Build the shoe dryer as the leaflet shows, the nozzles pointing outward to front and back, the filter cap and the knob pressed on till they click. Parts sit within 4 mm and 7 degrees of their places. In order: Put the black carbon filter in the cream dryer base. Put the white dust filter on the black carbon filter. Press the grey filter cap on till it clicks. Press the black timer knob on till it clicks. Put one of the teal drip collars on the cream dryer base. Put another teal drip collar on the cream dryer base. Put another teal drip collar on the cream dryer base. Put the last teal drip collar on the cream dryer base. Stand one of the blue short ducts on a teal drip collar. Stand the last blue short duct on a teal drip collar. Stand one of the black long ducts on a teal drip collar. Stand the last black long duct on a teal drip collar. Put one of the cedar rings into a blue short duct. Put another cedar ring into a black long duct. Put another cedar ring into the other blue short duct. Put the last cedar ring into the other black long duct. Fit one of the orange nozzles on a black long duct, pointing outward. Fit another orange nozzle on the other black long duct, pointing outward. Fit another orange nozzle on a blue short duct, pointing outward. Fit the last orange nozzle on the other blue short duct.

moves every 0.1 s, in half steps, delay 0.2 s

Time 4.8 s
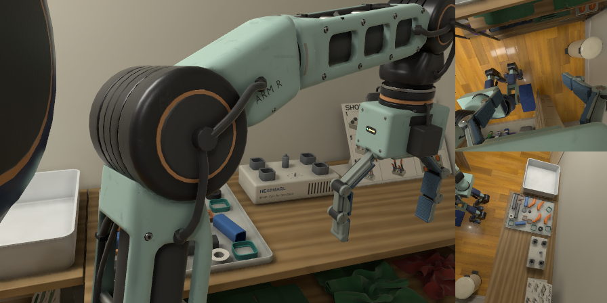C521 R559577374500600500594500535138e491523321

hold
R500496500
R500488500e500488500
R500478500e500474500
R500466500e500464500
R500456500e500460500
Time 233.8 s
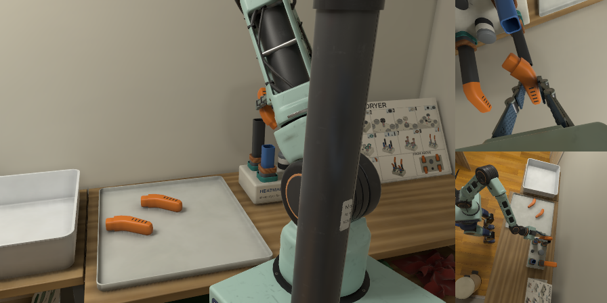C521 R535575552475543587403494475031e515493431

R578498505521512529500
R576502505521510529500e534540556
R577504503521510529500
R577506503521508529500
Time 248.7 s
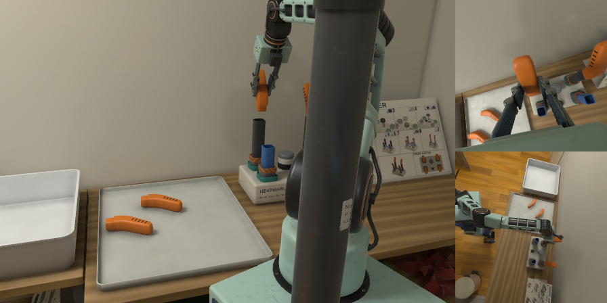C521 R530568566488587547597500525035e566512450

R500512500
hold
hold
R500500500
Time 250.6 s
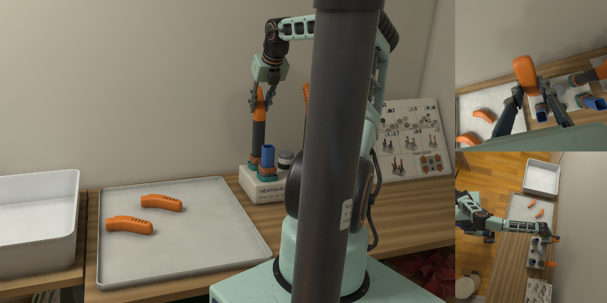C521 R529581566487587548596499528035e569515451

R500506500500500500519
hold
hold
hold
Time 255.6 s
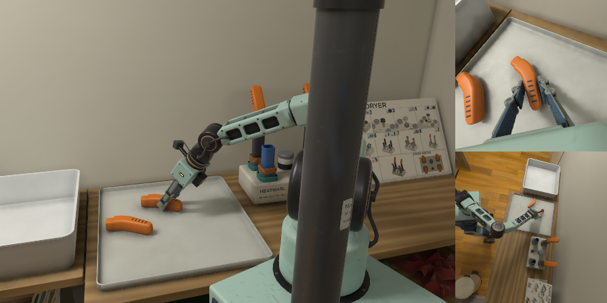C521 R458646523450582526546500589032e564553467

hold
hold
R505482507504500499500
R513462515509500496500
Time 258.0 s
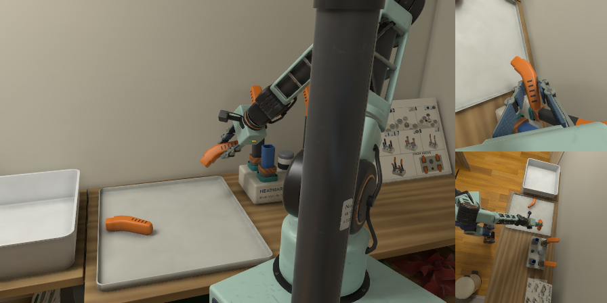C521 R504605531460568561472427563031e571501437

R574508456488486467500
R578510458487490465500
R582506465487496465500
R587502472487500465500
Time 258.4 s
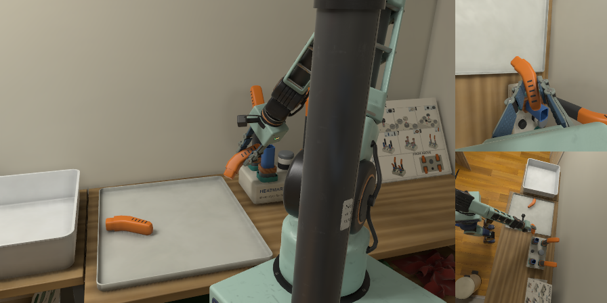C521 R519607521470580552449440562031e563490427

R587496481487504465500
R587490491489508463500
R587480503493512464500
R585472515497516465500
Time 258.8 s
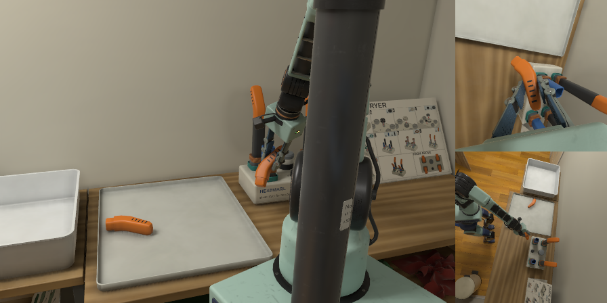C521 R538607516491589544436461567031e547484421

R578464528503518466500
R574456539509520467500
R562450545512524472500
R553446551515524474500
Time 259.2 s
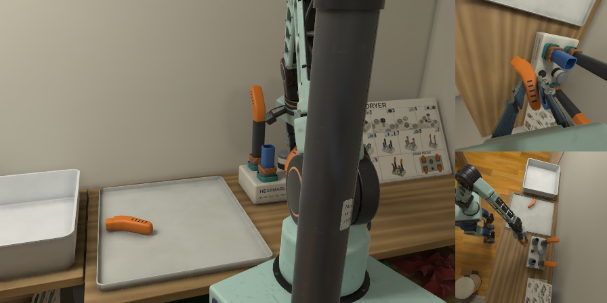C521 R556600519519589542437478574031e535483421

R546440556521524478500
R538442554522524482500
R532442553525526485500
R528446554527526487500
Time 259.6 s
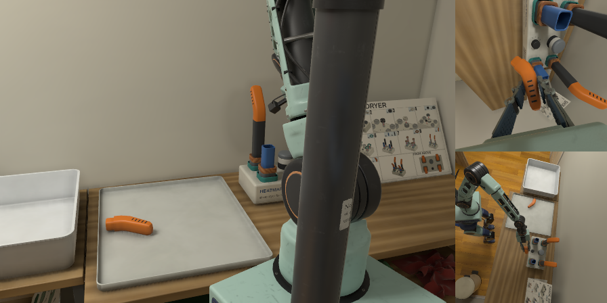C521 R568588529541578547447479582031e523486423

R522450551529524489500
R522458545529522489500
R518466540528522491500
R517476536530522494500
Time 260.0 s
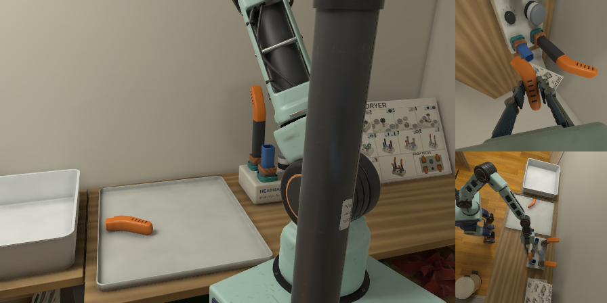C521 R574576540556565551461466586031e512492428

R518498532529522496500
R517520526527520497500
R511542518519514498500
R505552507511506498500
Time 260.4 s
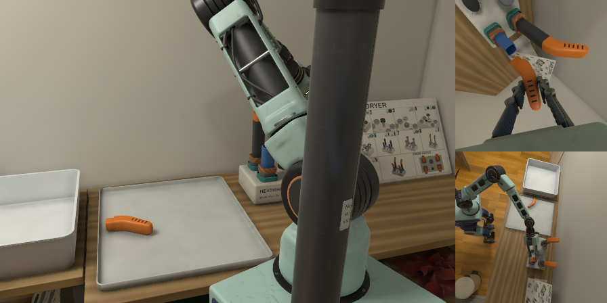C521 R578572546566553553472452583031e500503434

R502544500
R500528498
R500514498
R500506500
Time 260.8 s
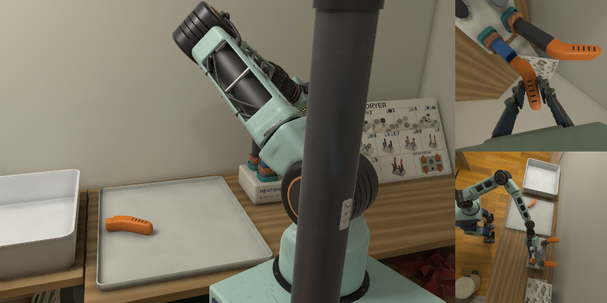C521 R580582549571546554476444579031e491516440

hold
R500500500
hold
hold
R500506500
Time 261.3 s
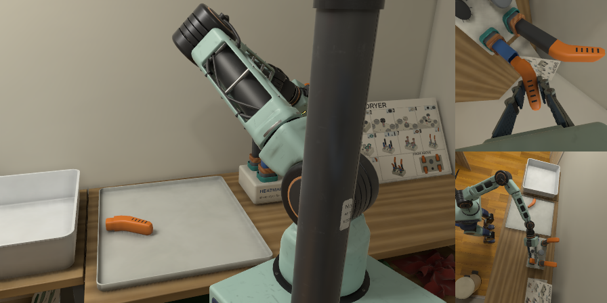C521 R580584549570547554476444579031e491517441

R500510502502500500500
R502514502
R500514500
R500518500
R500520500
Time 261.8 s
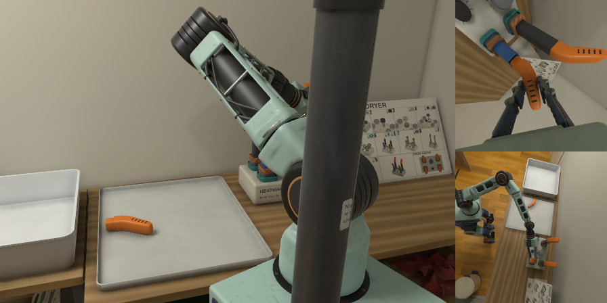C521 R580585549570546554476443579031e490518441

R500524500
R500522500
R500514500
hold
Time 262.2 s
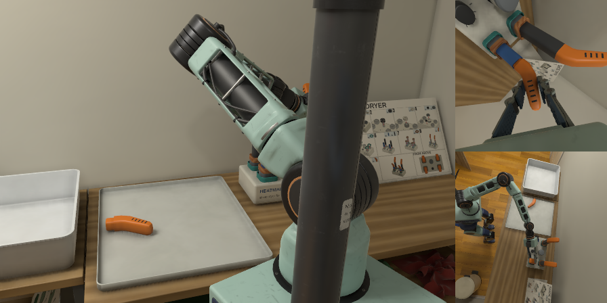C521 R580590549570546554476443579031e489522443

hold
R500504500498500500520
hold
hold
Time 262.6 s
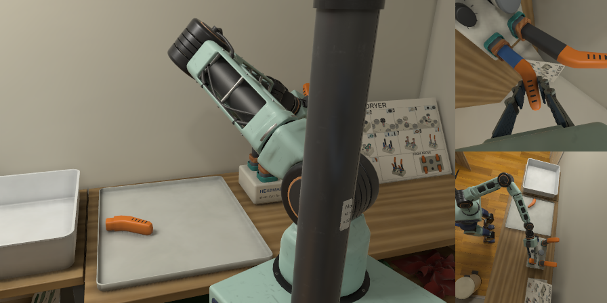C521 R580591549570546554477443579031e488523443

hold
hold
hold
hold
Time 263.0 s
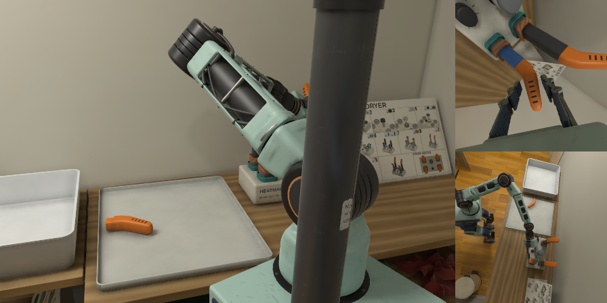C521 R580592549570546554477443579051e488523443

hold
R482490486
R463478472
R441470458500500502500
R430472451499500506500
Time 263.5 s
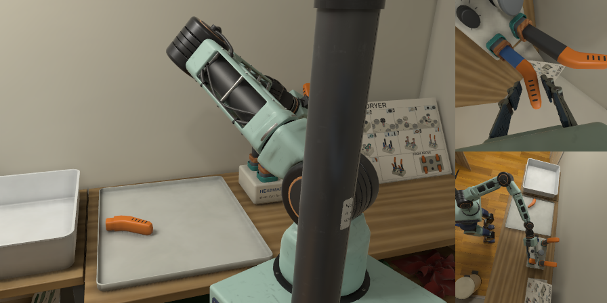C521 R577590548570546554476443579051e487522442

R420478449498500510500
R410486448495502513500
R406498451495502517500
R405508455494502519500
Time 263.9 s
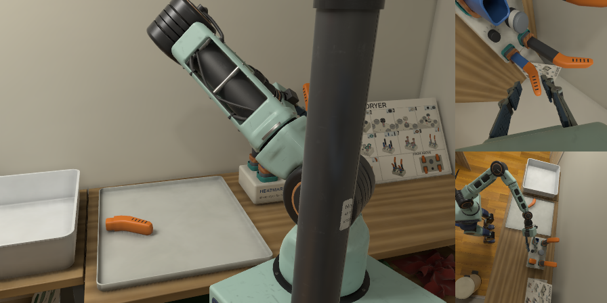C521 R561585537567551554479443579051e482513428

R403518456491502523500
R402524458491504527500
R401530462490504529500e519470475
R401536464490504529500e518478483
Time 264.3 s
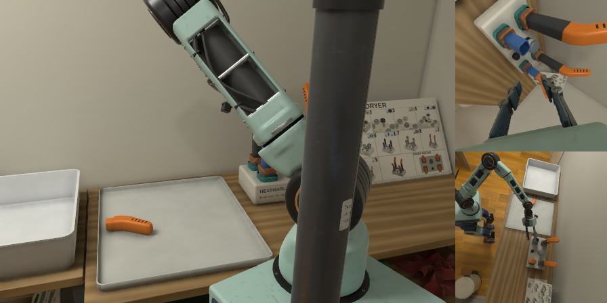C521 R540587527559563551489444582051e483503416

R401538464490504529500e520480490
R403536464488504528497e520482494
R403536464488504528500
R405536465488504528500
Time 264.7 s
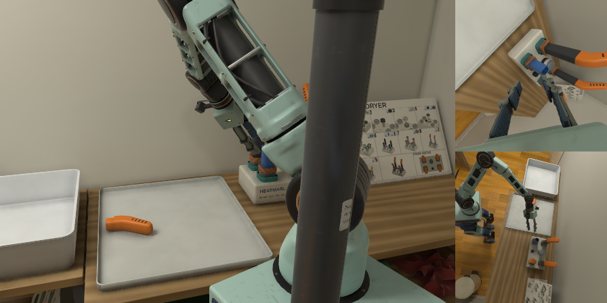C521 R522594520548575546501448585051e487498412

R405536465488504528500
R405536465488504528500
R405536465486504528500
R403534464486506528500
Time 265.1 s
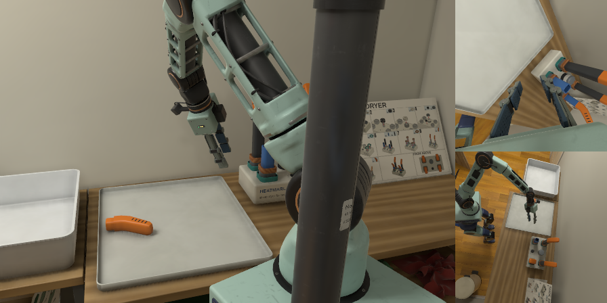C521 R498603512530588537515457589048e490495412

R405534465486506528500
R405536465486506528500
R405536467486506528500e495512517
R403536464484506527500
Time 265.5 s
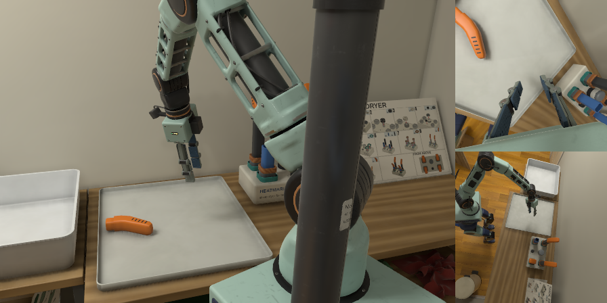C521 R477610504513595527526470592048e491496414

R403538464485504526500
R407540465485504526500
R411544466485506524500
R420548470487506522500
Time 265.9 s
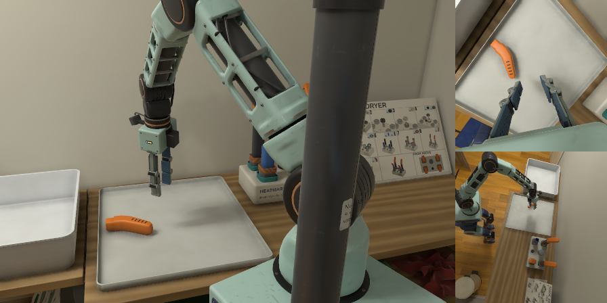C521 R458617498498598518534484593048e489499418

R443550479491502516500
R465548489494502511500
R486538497
R496528497
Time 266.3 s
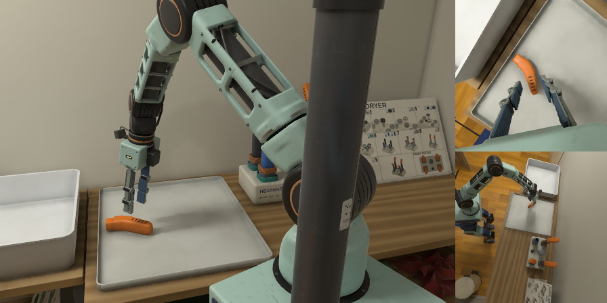C521 R441628491484598509538498592048e487505424

R500514500
hold
hold
hold
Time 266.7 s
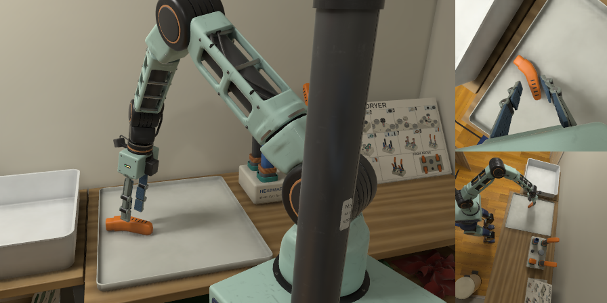C521 R439634491482598508539500592048e486508427

hold
R502516502
R503532507502500500500
R503542507
R502540502
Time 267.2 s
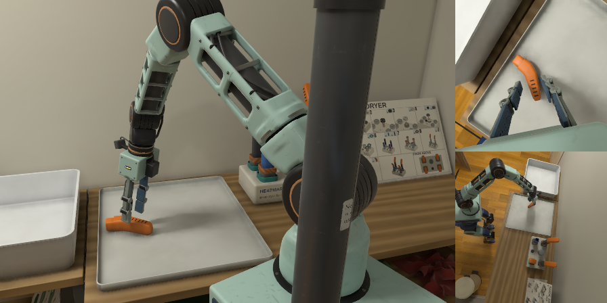C521 R440636491482598508539500592048e486509428

R500532498
R500522498
R500512500
hold
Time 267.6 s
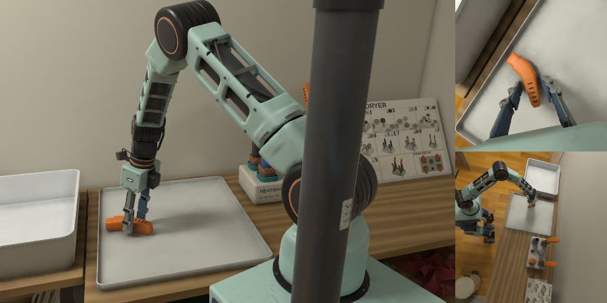C521 R440644491482598509539499592048e484513431

hold
R500498500500500500460
R500498500500500500460
R500500500500500500460
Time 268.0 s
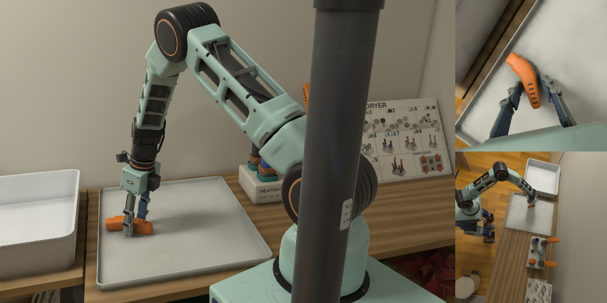C521 R440645492481598509539499592048e484514432

R500500500500500500460
hold
hold
hold
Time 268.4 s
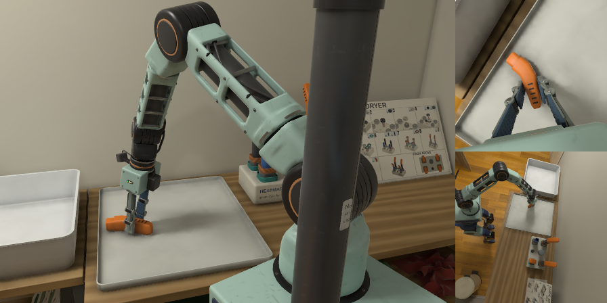C521 R440645492481598509539499592031e484514432

hold
R504480503
R511456506503500496500e499476473
R534438515507500485500
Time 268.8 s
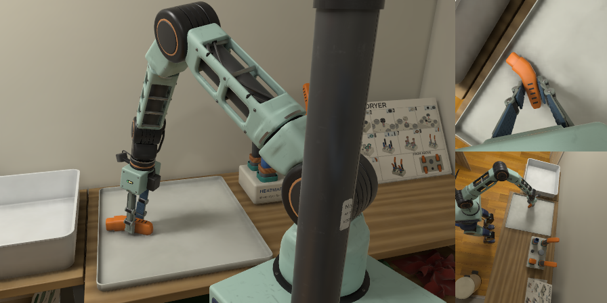C521 R440644491482598509539499592031e484514432

R553434523509498475500
R565436533512498470500
R574440539513500466500
R578446540514500462500
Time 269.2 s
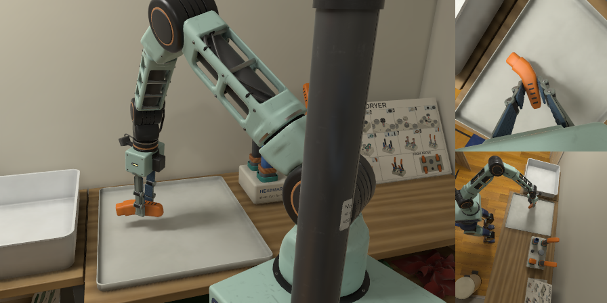C521 R448631495493599514537490592031e483508424

R578448540514498462500
R576452540514498462500
R578452540514498462500
R578452540512498462500
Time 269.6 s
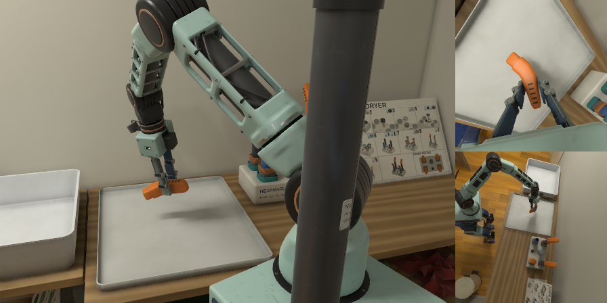C521 R465619504518595523531472591031e480507417

R576452538511500464500e474524489
R576454538511500464500e471528490
R576452538512500462500
R576452538509500463500
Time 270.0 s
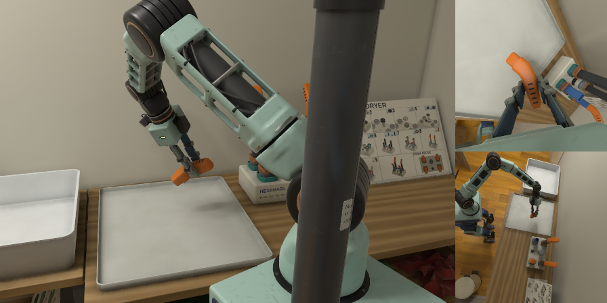C521 R482608512543585531521457588031e475510415

R576450540509500463500
R576450540509500463500
R576452538509500463500
R576452538510500461500
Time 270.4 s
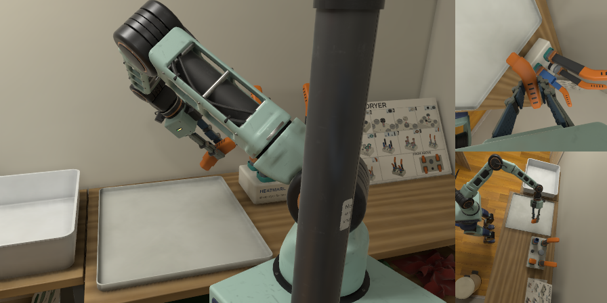C521 R497599519562570536510449585031e471515415

R576452538510502461500
R576454538507502463500e480552518
R574456537507502463500
R572462537507502463500
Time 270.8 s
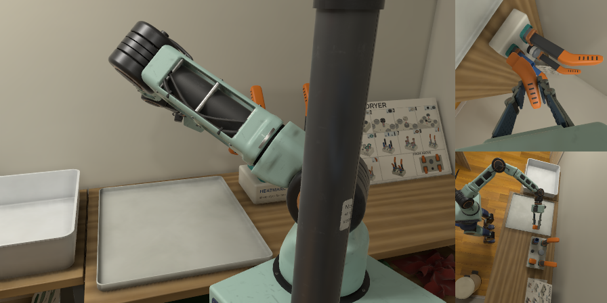C521 R515587528580545539493442581031e468523418

R569470534507502467500
R556492527505502474500
R537514518504500482500
R517524507502500490500
